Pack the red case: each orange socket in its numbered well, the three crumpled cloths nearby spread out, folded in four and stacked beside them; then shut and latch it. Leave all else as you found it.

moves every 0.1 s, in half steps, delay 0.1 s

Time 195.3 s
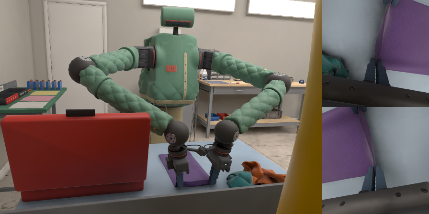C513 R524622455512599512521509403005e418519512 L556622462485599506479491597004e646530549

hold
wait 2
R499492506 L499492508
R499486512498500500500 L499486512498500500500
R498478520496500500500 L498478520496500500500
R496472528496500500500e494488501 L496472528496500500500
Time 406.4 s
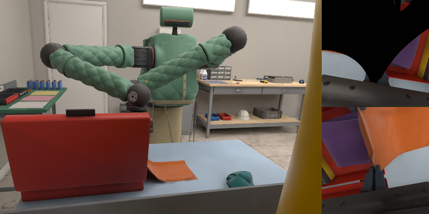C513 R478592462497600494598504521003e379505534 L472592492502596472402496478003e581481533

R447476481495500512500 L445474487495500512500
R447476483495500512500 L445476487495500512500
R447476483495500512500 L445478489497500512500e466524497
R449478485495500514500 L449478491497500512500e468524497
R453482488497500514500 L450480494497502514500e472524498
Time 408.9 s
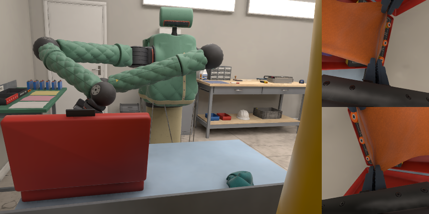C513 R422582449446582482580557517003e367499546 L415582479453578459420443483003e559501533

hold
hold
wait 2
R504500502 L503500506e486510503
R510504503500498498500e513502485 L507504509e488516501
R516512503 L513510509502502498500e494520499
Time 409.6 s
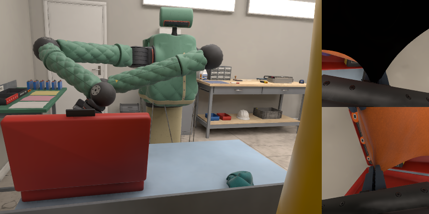C513 R422583449445582482580557517003e367500545 L415583479453578459420443483003e559501533

R524516504500500496500 L521516510502502496500
R528524506499500494500 L527524512503500494500
R532522505499498492500 L529524511503500494500
R534524507501498492500 L531524513503500494500
R538522507501498492500 L535522513501500492500
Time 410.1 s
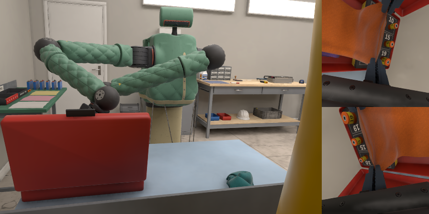C513 R429589450450585482583553518003e369501543 L422589480457581461417447482003e562502533

R542518506499498492500 L539520513501502492500e508510499
R544516506499498492500 L541516512503502494500
R546516506499498492500 L543514512503500494500
R544514506499498494500e524506478 L543514512503500492500
R546514506499498494500 L545516512e512510497
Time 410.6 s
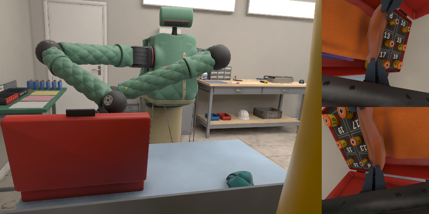C513 R439594451456588482586547519003e373503539 L432594481461584462414452482003e569501532

R548516506497498494500 L547518512501500494500
R548518506497498494500 L545518512
R545522508497498494500 L543522514500500496500
R544520506496498496500 L543520512500500496500
R540520505496498498500 L539520511500500496500e516512499
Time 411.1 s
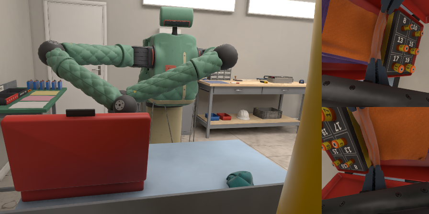C513 R450600453460590480588543519003e378505535 L444599483465586462412456481003e577501531

R540522505496498498500 L537524511e514514499
R536522505 L533522511
R532522505 L531524511
R530524505498498500500 L527524510
R526522504 L525522510
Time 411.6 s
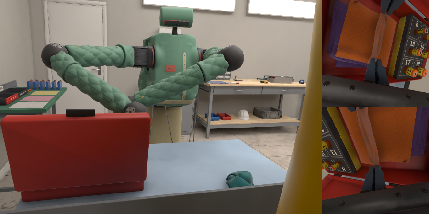C513 R459606454461590479588543519003e384508530 L453606484466586461412457481003e583503531

R522522504 L521522510
R520520504 L517520510500500502500e504526498
R518518504496500500500 L515520509e502524498
R516516501496500502500 L515518507500500502500e502522498
R514516503 L513518509
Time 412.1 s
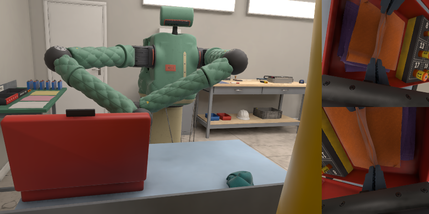C513 R465613455461589477588544519003e388511527 L458613485466585461412456481003e586506531

R510510501 L509510507
R506506501 L505506507
hold
R504498500
hold
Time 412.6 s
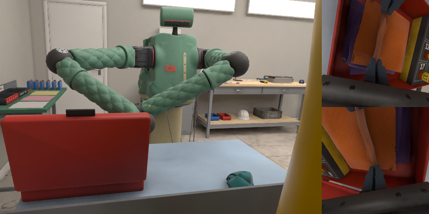C513 R466615455460589477588544519003e389512527 L459615485466585461412456481003e587508531

hold
hold
R502498500500498500513 L501498506500500502513
hold
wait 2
R502496504
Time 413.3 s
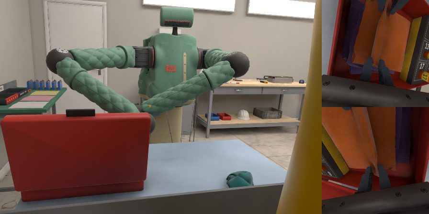C513 R466615455461589477588544520016e389512527 L459615485465585461413455481016e588508531

hold
hold
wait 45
R504494502 L504494504500500498500
R504490502500500498500 L506492505500500496500
R508486505500500496500 L508486505500500496500
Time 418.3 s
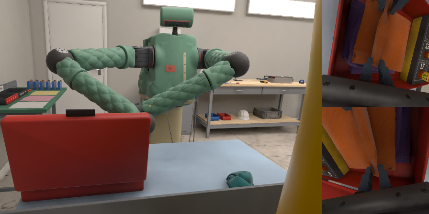C513 R466615455461589477588544520016e389512527 L459615486466586461412456481016e587507531

R510482505501502494500 L510482505501500494500
R510480505501502492500 L512480505503500492500
R509478507501500492500 L514478505503500490500
R511478507501500492500 L514478505501500490500
R512480505503500492500 L510482505501500492500e484484501
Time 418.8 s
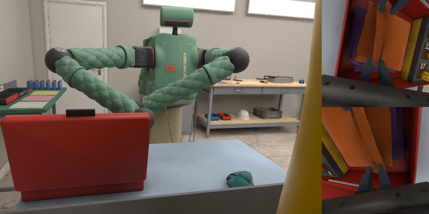C513 R468610456466592478590538520016e386510528 L462610486472588463409463480016e587501531

R508486503 L508486503
R506490503500500498500 L506490503500500496500
L506494503
hold
hold
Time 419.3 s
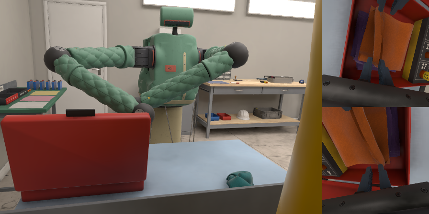C513 R470608456469593479592535520016e386510529 L463608486475590463408466480016e586498531

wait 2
R500496504500500498484 L498496504500500500492
R496498504 L496498502500500498492
R492498501500500496500 L492498499500500496492
R488500501501500494500 L488498499498498496494
R486500501501500492500 L486498499499498494494
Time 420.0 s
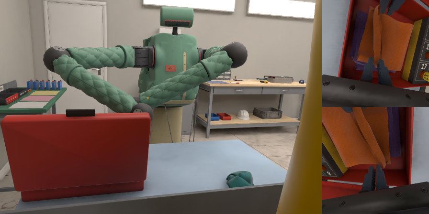C513 R469608456472594479592532520000e383510531 L462608486477590463407468480011e582498531

R486500503501500492500 L486498497499498494494
R488500503501500492500 L486496497499500494494
R488502501501500492500 L488498497499500494494
R488504501499500494500 L490500495499498494500
R490506501499500494500 L490502497499498494500e472532500
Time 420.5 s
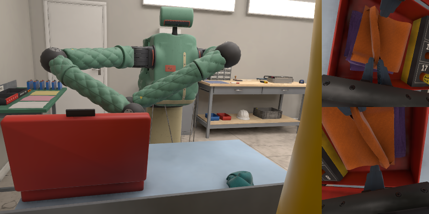C513 R464610455479596479595525520000e378512535 L458609484484591462406474479011e575498531

R492512503499500494500 L492508499499500494500e480550498
R494518503499500494500 L494514497499500494500e482556498
R496520504499498494500 L496518496499500494500e482552498
R498520504499498494500 L498518498497500494500
R497522506499500494500e504518498 L500516500497500494500e484548501
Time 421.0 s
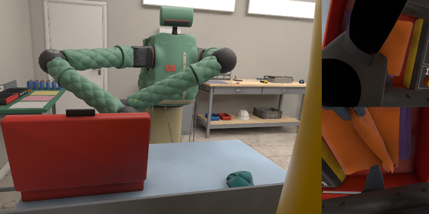C513 R462616456485596478596520521000e376514537 L456614482489591461404480479011e572506531

R502516504499500494500e507510495 L500512500499498494500e490550503
R510510505501500494500 L508510503500498496500
R516504505501500494500 L516504503500500496500
R520500506500500496500 L522500506501500494500
R523498508500500496500 L525500508501500494500
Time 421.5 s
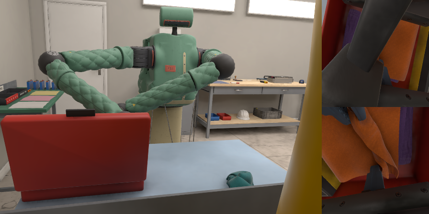C513 R464619456490597478597514520000e376516537 L458617482494592461403485479010e573511531

R525496508501500494500 L525498508501500494500
R523498508501500494500 L525496508501500494500
R523498508501500494500 L523496508503500494500
R523496508501500494500 L524498506503500494500
R524496506503500494500 L524498506501500494500e498500498
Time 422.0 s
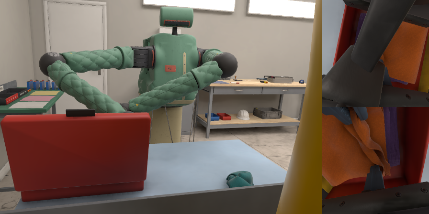C513 R471620458495598479597509520000e377517536 L464617484499592462403491479010e576509531

R524496506503500494500e513504489 L525496508501500494500
R522494506501500494500 L523492508501500494500
R522488506501500494500 L521490508501500494500
R515484509500498496500 L515488509
R509472507 L510476505500500498500
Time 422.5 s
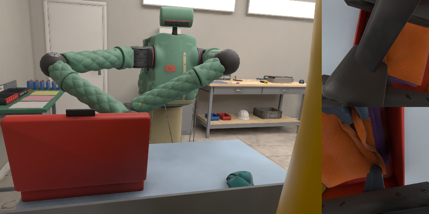C513 R476619459500598481598504521000e378517535 L470616485504593462402495479010e578505531

R504466504500500498500 L507470507
R504462504 L505468508
R503458506 L505464508502500500500
R505454508502500500500 L503460510504500500500
R503452510504500502500 L503456514504500500500
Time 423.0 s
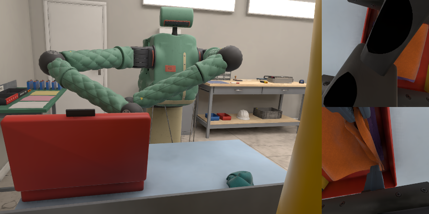C513 R477609460502598481598503521000e376513537 L471608487504593463402496479010e581500531

R503448510504500502500e505482494 L502452518506500501500e502486500
R503446512506500501500 L500450518506500503500e502486500
R503448512506500501500 L500454518506500503500e502492500
R501462510 L501466514506500501500e498500500
R501474506 L501474508
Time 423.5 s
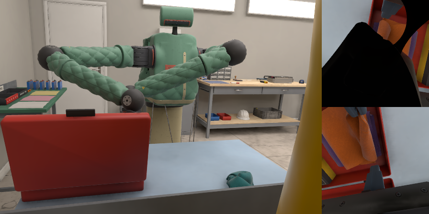C513 R477597462501599485598503521000e375508538 L471597491503595468402496479002e584494532

R500484504 L502486504
hold
R502496502
hold
hold
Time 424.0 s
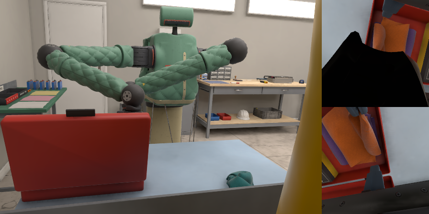C513 R477594463501599485598503521000e374507538 L471595491503595469402497479002e584493532

hold
R500496502502500500540 L498494504
R498494502 L496492502
R496494502 L494490499498500500500
R492492499 L490486499
R490490499502502500500 L486484499496500500500
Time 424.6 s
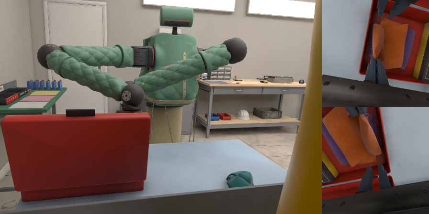C513 R476594462500599486598503521037e374507539 L470593491503595469402496479002e583493532

R490490501 L486482499496500500500
R492490501502500498500 L486482499496500500500
R492490499 L486482497496500500500
R490490499502500500500 L484482497496500500500
R490490501504500500500 L484482497496500500500
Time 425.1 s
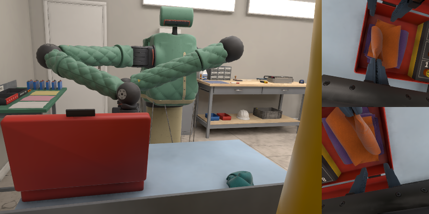C513 R473592461501599488598501521040e372507540 L465589489504594465402496479002e579491532

R490490501 L488482499496500500500e474498502
R492492501 L490484499496498500500e476500502
R494492501500500500500 L492488499
L496492502498500500500
L500494502
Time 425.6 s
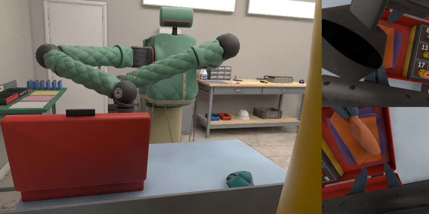C513 R470591461502599490598501521040e371507541 L462587488505593463402496478002e575488532

R502496502
hold
hold
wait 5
R500496502 L498496502
R496494502500500502500 L494496501500500502500
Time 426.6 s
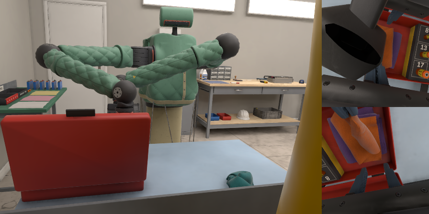C513 R470591461501599490598501521040e371507541 L462586488505593463402496479002e575489532

R490494499500500504500 L486494499499500506500
R486492497499500506500 L480492496499500508500
R480490496499500510500 L476492496497500510500
R478488496499500510500 L472492496497500510500
R478488496499500510500e509492493 L470490493499500510500e480524498
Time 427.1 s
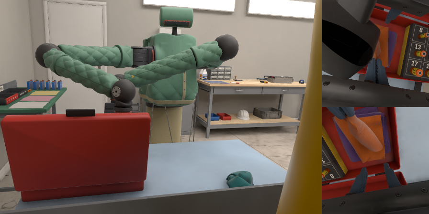C513 R466590460496599489598506521040e371506541 L456586487499592462403490479002e574491532

R478488496499500510500 L470490493499500510500e480524498
R480488496499500510500 L472492494497500512500e482524498
R478490496499500512500 L470494493497502512500e480528498
R478492496497500512500 L472494494499502512500e482528498
R478492494497500510500 L470496495499500512500
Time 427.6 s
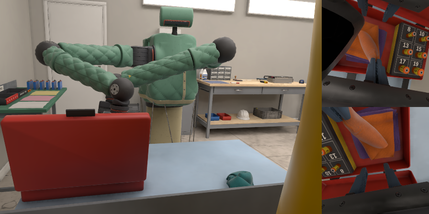C513 R460587458486598489597516521040e371503541 L448584484490591461404480479002e571494532

R478494496499500508500 L472500498497500512500
R478494496499500508500 L470500495497500514500
R480496496497500510500 L470502493497500514500
R480496496497500510500 L470504495499500514500
R480496496497500508500 L472504498499500514500
